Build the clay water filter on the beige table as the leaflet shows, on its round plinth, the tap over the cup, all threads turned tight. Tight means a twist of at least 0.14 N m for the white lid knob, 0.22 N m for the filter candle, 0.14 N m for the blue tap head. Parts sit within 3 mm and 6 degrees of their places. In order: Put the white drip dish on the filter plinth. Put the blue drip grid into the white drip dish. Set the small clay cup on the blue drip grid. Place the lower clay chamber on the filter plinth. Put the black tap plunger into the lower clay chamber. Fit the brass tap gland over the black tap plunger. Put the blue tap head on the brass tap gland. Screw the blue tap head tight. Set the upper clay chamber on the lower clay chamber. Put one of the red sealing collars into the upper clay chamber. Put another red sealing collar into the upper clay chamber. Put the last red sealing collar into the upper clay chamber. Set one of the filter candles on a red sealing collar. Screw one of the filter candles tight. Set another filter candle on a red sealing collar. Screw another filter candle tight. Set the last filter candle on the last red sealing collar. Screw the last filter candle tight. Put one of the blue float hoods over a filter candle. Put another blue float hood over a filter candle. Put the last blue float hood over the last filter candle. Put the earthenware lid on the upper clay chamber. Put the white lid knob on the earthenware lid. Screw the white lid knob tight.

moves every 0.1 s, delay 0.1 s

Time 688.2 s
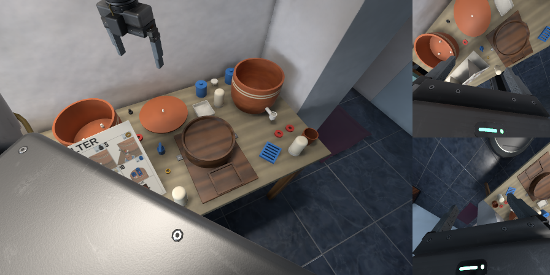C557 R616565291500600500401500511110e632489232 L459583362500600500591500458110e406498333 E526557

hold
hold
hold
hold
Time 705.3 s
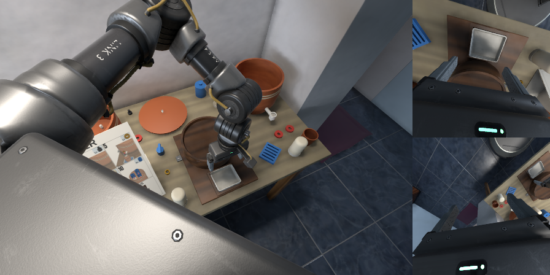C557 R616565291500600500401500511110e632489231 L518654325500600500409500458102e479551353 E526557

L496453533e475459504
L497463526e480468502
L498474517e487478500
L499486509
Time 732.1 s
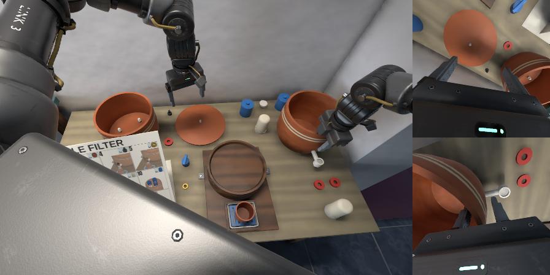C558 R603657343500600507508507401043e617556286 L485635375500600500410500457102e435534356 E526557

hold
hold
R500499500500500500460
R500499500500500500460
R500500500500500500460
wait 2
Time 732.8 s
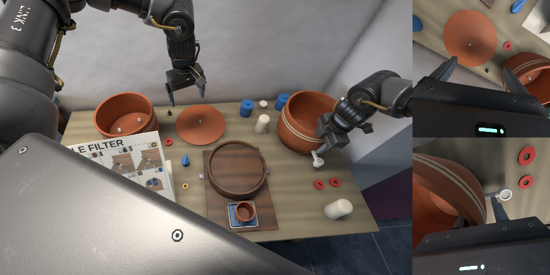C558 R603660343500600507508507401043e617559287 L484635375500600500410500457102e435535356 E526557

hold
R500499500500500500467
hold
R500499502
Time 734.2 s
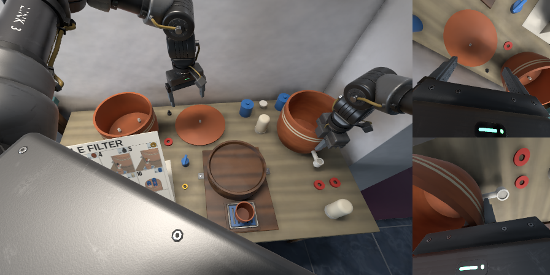C558 R603660341500600501508501400012e613559288 L484635375500600500410500457102e434534356 E526557

R499471503
R498457501
R496450499
R491447497
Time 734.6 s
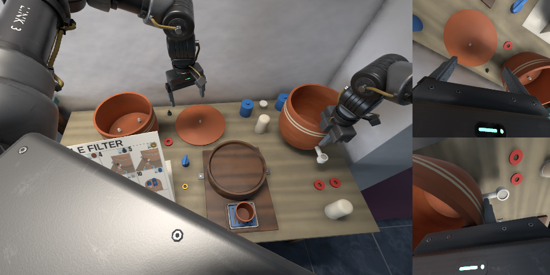C558 R602649341500600501508501400013e615553287 L484635375500600500410500457102e435534356 E526557

R484451492
R476455487e516473486
R470462483e511476489
R464472480e510483490
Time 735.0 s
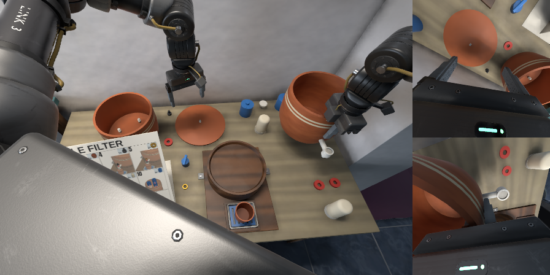C558 R595633337500600501508501400012e619542284 L484636375500600500410500457102e435535356 E526557

R460481477e505489494
R458488476e504495496
R457494475505500501500e498499501
R457498475e496502503
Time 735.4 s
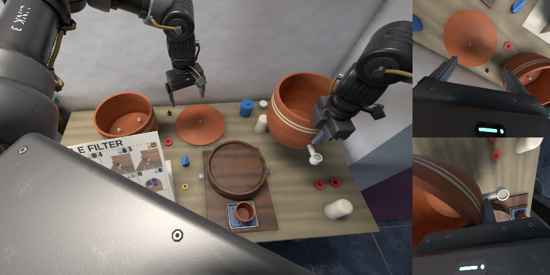C558 R580628328501600502508501400013e618537284 L484636375500600500410500457102e435535356 E526557

R457499475e490497506
R458499475506499501500e486491507
R458499475e483492509
R458499475e481497510
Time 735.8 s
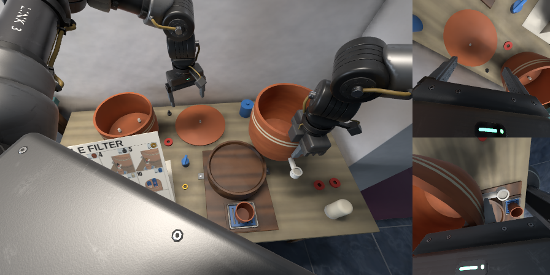C558 R564630317500600500508500400013e612537288 L484636375500600500410500457102e435534356 E526557

R458499475e479501511
R459499475e475499512
R459499475e471499513
R458499476e468500513
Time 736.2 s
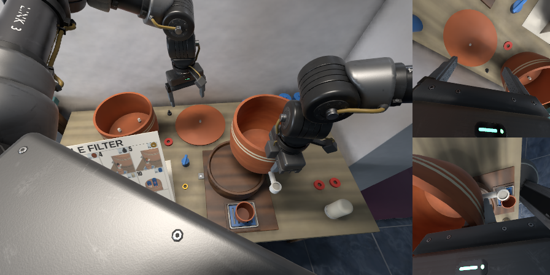C558 R548633307500600500508500400013e602538293 L484636375500600500410500457102e435535356 E526557

R459500476e465502513
R465498480
R474497485
R486496491506500500500
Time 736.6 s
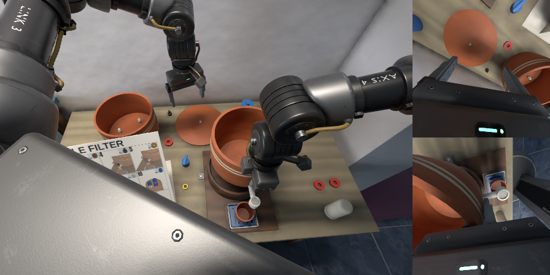C558 R533635298500600500508500400013e589540299 L485636375500600500410500457102e435535356 E526557

R495495497
hold
hold
R500493501509500501500
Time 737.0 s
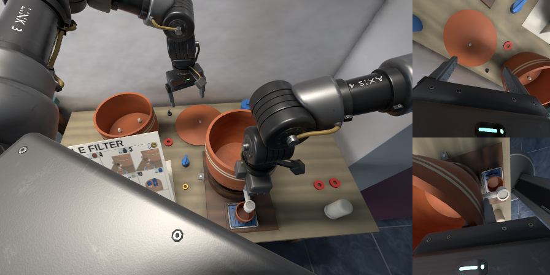C558 R530635296500600499508499400013e585541300 L484636375500600500410500457102e435535356 E526557

R499493501510500501500
R499493501510500500500
R500494501509500500500
hold
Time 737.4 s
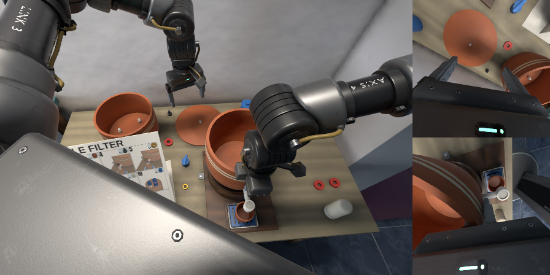C558 R530635296500600503508503400013e585541300 L484636375500600500410500457102e435535356 E526557

hold
R500494501507500500500
R500493501508500500500
hold
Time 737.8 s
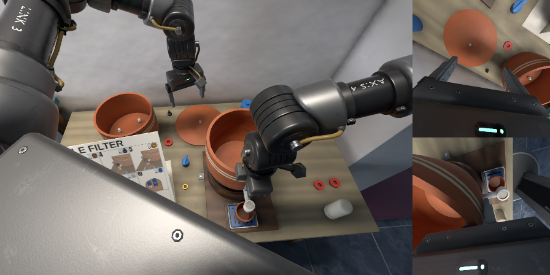C558 R530635296500600504508504400013e585541300 L484636375500600500410500457102e435535356 E526557

hold
R500500503506500500500
R500507504505500500500
R500509503
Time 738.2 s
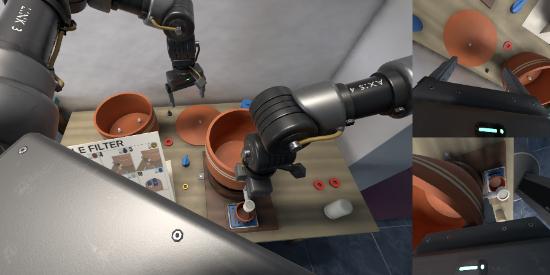C558 R531637296500600504508504400013e585541300 L484636375500600500410500457102e435535356 E526557

R500506502
R500503502
R499501501
R500500501506500500500
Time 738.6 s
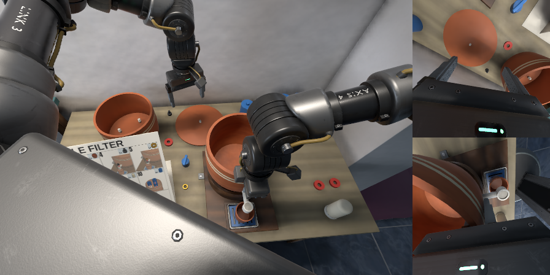C558 R531641297500600503508503400013e585546300 L484636375500600500410500457102e435535356 E526557

R500500501
R500499501505500500500
R500498501504500500500
hold
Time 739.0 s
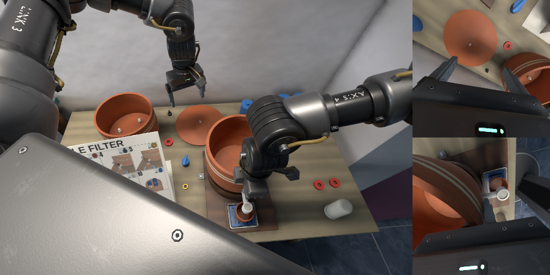C558 R531643297500600501508501400012e585548301 L484636375500600500410500457102e435535356 E526557

R500498501
hold
hold
R500504501499500500527
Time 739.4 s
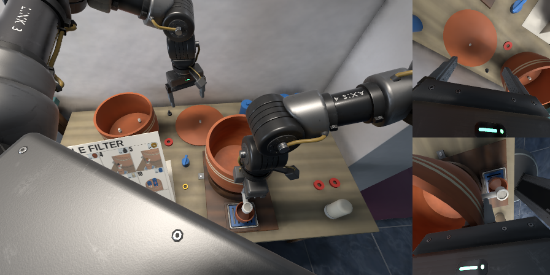C558 R531643297500600500508500400011e585548301 L484636375500600500410500457102e435535356 E526557

hold
hold
hold
hold
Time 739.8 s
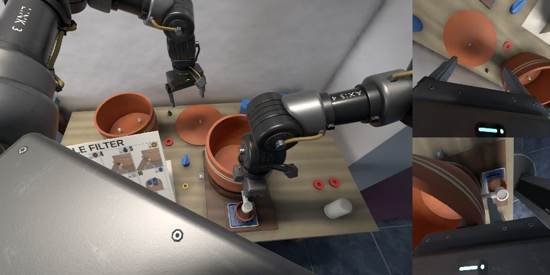C557 R531644297500600498508498400034e585549301 L485636375500600500410500457102e435535357 E526557

hold
hold
hold
hold
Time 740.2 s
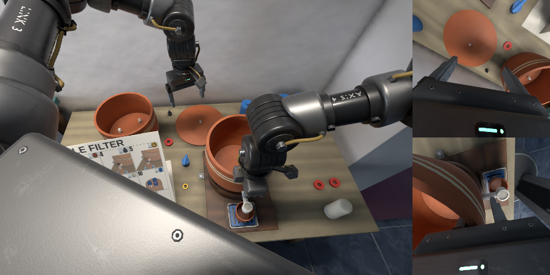C557 R531644297500600499508499400038e585549301 L485636375500600500410500457102e435535357 E526557

hold
R500489500 L494507505500498500500
R500479500 L487515511500494500460
R500471500 L478526518500485500460
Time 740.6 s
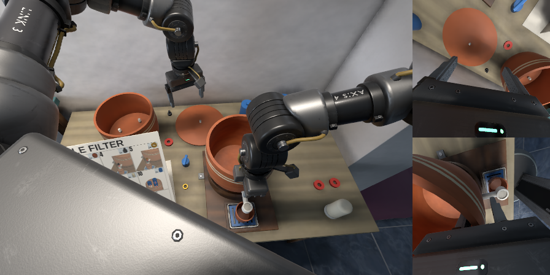C558 R530642297500600499508499400038e585548301 L483637376500600500410500456102e435535357 E526557

R500468500e500470497 L471534523500476500460e483533500
R501464500e498456494 L468538526500471500460e483537501
R503459501e501452491 L466539527500469500462
R512454503e513452485 L468538527501470500500
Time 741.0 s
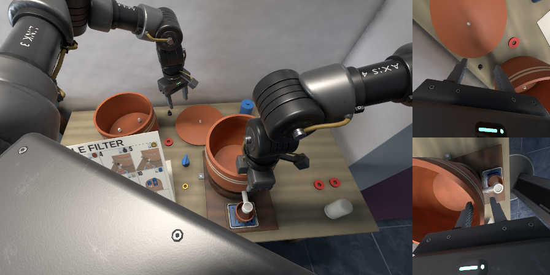C558 R531628297500600500508499400038e586535299 L472651385500600499429499429054e430547357 E526557

R525454506e527459480 L470535524501473500500
R541467511e540474478 L477528519501481500500
R552484515500500500500 L484519514501490500500
R558500516 L492510508501496500500
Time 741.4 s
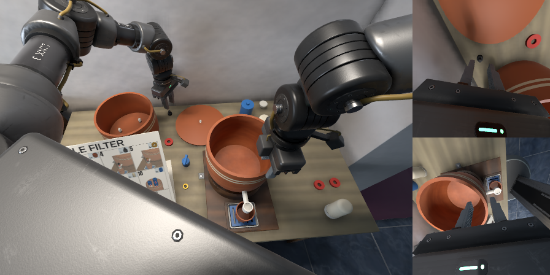C557 R542613301500600500508500400038e595519293 L461664394500600500456500410030e428558356 E526557

R559509516
R558517515
R553524514
R543535512501500500500
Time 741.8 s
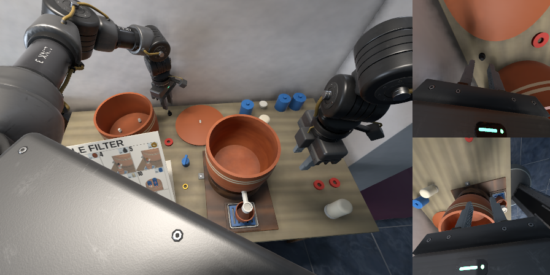C557 R565617307500600499508499400038e613523284 L459666396500600501458501409030e428560356 E526557

R530543509e517531496
R516540505e506528502
R506530502e500519504
R500516500e499511503
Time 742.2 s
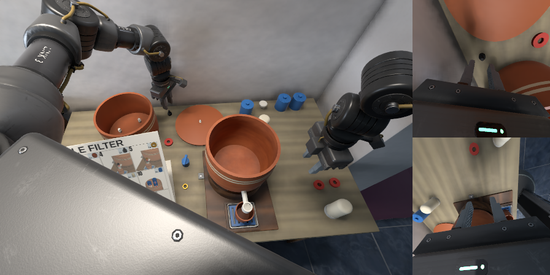C558 R576632310500600499508499400038e621534282 L459665396500600501457501410030e427560356 E526557

hold
hold
hold
hold
hold
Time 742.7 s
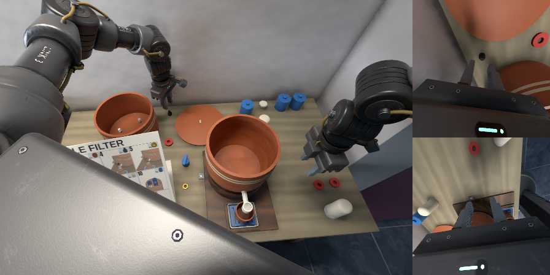C558 R576635310500600500508500400038e621537283 L459665396500600501457501410030e427560356 E526557

R500500500
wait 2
L500510499499500500500
L500519498
L500523498
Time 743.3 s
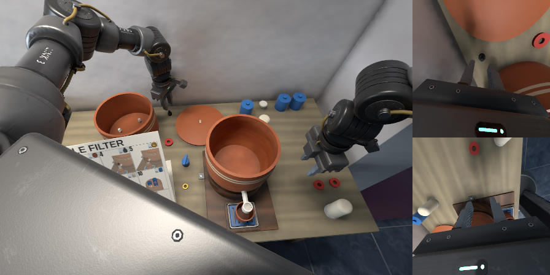C557 R576635311500600500508500400038e621537283 L459668396500600500457500410030e428561356 E526557

L500520499
L500517499
L500513500
L500508500
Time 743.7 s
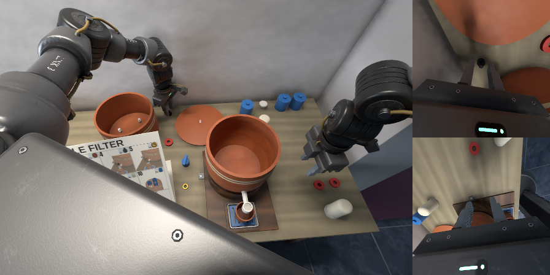C558 R576635310500600500508500400038e621537283 L459676395500600500457500410030e431567356 E526557

hold
hold
L500500499500500500477
hold
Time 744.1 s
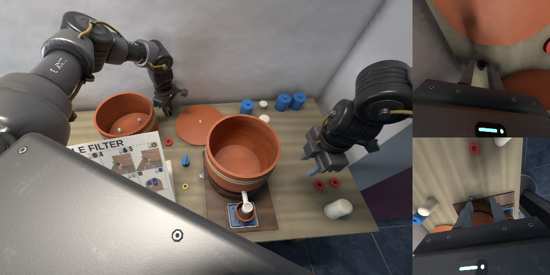C558 R576635310500600500508500400038e621537283 L459677395500600500457500410030e432568356 E526557

hold
hold
hold
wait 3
L500495500
